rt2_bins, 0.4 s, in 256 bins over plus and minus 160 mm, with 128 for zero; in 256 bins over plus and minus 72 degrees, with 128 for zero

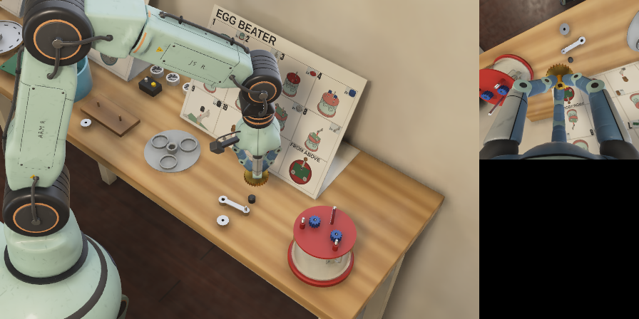R 311 -258 165, 1 0 -100, 79 62 1, 9, tips 0 -12 146, 12 7 146, -10 6 145. Base. Camera -356 -758 1170, 50 41 -76, 63 -78 0

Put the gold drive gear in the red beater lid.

0 136 58 161 128 128 129 255 128 128 128 128 128 128 128 128 128 128 128 128
